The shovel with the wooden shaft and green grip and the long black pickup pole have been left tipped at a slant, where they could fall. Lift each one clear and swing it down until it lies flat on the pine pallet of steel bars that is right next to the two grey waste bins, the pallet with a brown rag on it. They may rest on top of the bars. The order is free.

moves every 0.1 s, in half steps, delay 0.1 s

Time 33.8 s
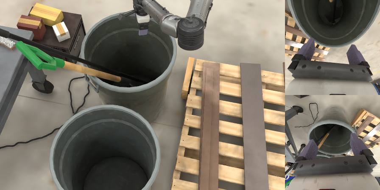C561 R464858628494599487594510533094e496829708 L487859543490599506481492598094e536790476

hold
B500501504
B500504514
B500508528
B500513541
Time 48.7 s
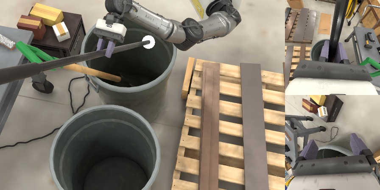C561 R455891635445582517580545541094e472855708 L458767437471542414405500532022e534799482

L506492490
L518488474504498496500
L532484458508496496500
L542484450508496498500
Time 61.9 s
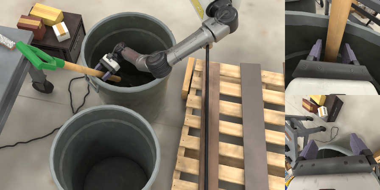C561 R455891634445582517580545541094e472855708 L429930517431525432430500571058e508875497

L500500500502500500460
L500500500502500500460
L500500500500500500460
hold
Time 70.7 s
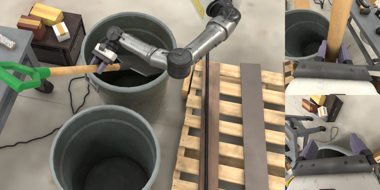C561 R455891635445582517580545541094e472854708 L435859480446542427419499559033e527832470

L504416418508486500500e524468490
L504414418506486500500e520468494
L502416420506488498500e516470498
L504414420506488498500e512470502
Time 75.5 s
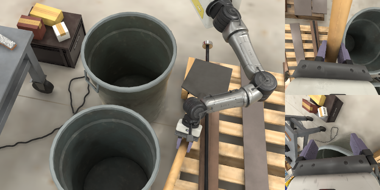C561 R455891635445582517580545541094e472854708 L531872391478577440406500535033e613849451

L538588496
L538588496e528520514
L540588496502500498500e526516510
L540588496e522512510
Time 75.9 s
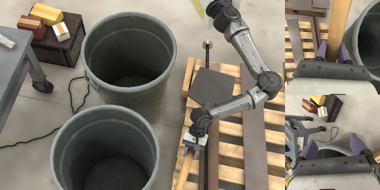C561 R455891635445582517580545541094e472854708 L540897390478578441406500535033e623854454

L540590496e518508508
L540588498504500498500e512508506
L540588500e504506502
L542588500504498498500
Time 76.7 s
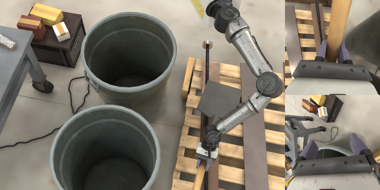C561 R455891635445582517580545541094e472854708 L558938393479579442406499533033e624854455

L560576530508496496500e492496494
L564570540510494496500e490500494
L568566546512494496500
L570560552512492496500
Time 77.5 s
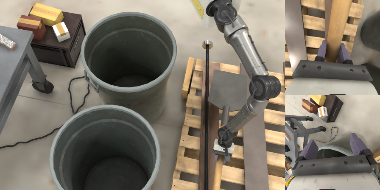C561 R455891635445582517580545541094e472854708 L585971413487587453403498523033e619855453

L570554560514492494500e480528496
L568558558514494494500e478538500
L566562558514494496500e482550500
L568570556512494498500e486554504
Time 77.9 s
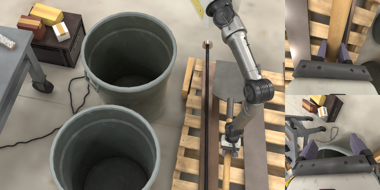C561 R455891635445582517580545541094e472854708 L599985426492592460401499517033e613860451

L564574556512494496500e484566508
L552576546512494496500
L540578536510496498500
L528576526506498498500
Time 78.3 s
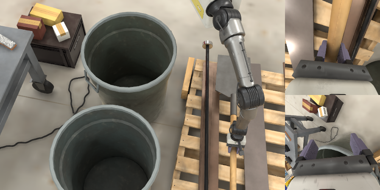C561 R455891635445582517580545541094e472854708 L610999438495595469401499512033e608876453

L520570518502500498500
L516562510500500498500
L512552506
L510540502500500500500
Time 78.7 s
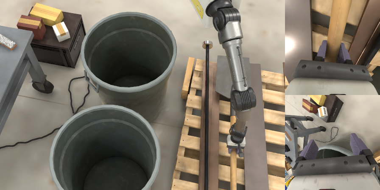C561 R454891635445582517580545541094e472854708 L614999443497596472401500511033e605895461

L506528498
L506516496
L504518496504498498523
L502508494
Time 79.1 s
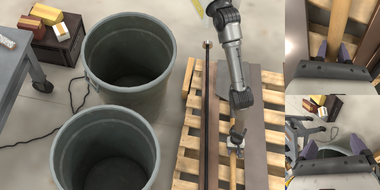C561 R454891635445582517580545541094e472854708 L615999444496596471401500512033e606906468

L502500496
L502500496502498500500
hold
hold
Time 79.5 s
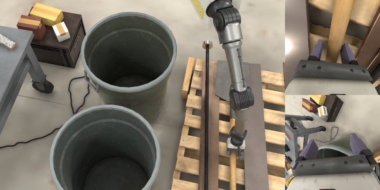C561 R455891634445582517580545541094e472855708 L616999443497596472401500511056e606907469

hold
hold
hold
hold
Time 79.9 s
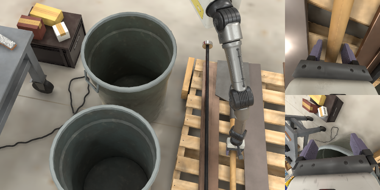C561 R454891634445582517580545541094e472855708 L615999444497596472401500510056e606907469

hold
hold
hold
L500500502
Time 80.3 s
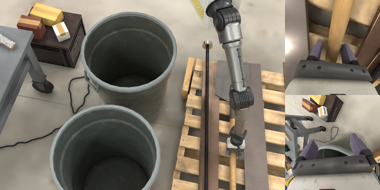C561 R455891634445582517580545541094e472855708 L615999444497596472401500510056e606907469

L502502504
hold
hold
hold
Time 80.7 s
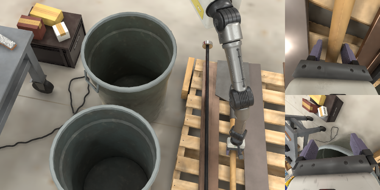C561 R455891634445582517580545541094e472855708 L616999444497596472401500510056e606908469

L498482500
L500462500
L500446496498500500500
L500434496496500500514e496434456
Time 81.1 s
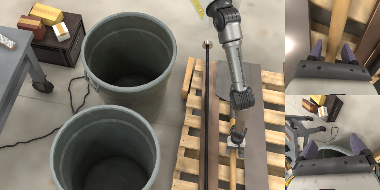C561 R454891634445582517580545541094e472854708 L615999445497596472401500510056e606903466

L500420498494500500500e502422456
L500410500494500502500e514412460
L500402500492500502500
L500396498488500502500
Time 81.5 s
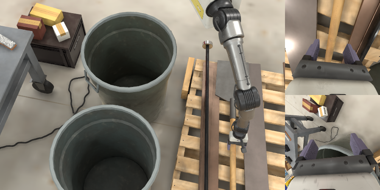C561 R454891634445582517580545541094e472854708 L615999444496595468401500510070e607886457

L500396496484500502500
L500402496484502502500
L498414496486502502500
L498426496486500502500
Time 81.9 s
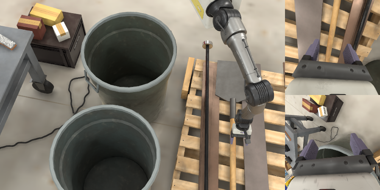C561 R455891634445582517580545541094e472854708 L616986444496590457401500511070e615866453

L498440496488500502500
L498452498492500502500
L498474498
L498492498
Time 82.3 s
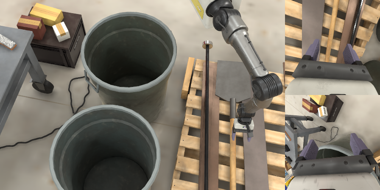C561 R455891634445582517580545541094e472854708 L616974443495587451401500510070e621853453

hold
L500500500498500500500
L500500500
hold
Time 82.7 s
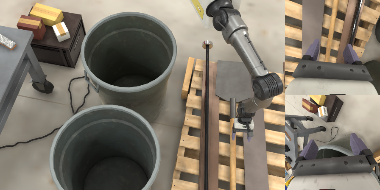C561 R455891634445582517580545541094e472854708 L615974443495587450401500510070e621853453

hold
hold
L500500498
hold
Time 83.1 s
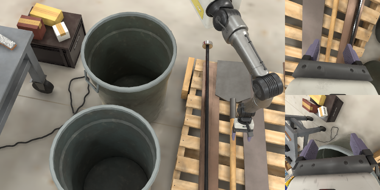C561 R455891634445582517580545541094e472854708 L615974443495586450401500510070e621853453

hold
hold
hold
hold
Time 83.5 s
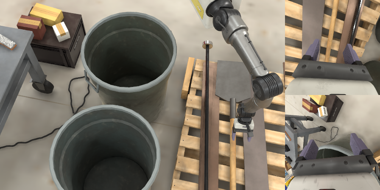C561 R455891634445582517580545541094e472854708 L615974443495586450401500510070e621853453

hold
hold
hold
hold
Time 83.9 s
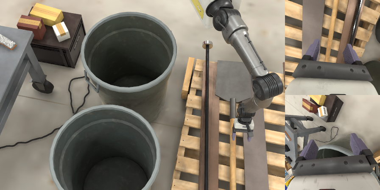C561 R455891634445582517580545541094e472854708 L615974443495586450401500510070e621853453

hold
hold
hold
hold
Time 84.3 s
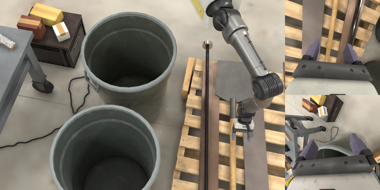C561 R455891634445582517580545541094e472854708 L615974443495586450401500510070e621853453

hold
hold
hold
hold
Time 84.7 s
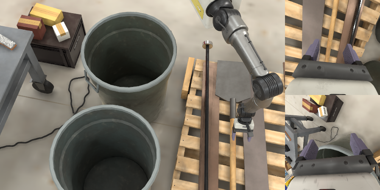C561 R455891634445582517580545541094e472854708 L615974443495586450401500510070e621853453

done
